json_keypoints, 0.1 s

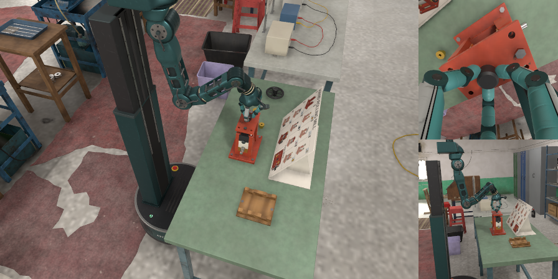R 426 69 226, -1 0 -100, -88 -48 1, 23, tips 0 -21 152, 17 10 152, -16 9 152. Base. Camera 607 -955 1233, -23 62 -75, 95 32 -2
{"arm": {"points": [427.2, 68.0, 346.3, 444.9, 78.9, 226.2, 407.3, 58.3, 226.4], "thumb": [0.0, -20.8, 152.1], "index": [17.2, 9.9, 152.4], "middle": [-16.0, 9.2, 151.7]}, "base": [0.0, 0.0, 0.000]}

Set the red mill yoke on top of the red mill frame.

{"arm": {"points": [426.2, 68.5, 341.5, 437.6, 75.8, 221.4, 413.2, 62.4, 221.5], "thumb": [0.0, 6.0, 137.2], "index": [-17.8, -7.1, 127.4], "middle": [13.0, -5.8, 131.7]}}
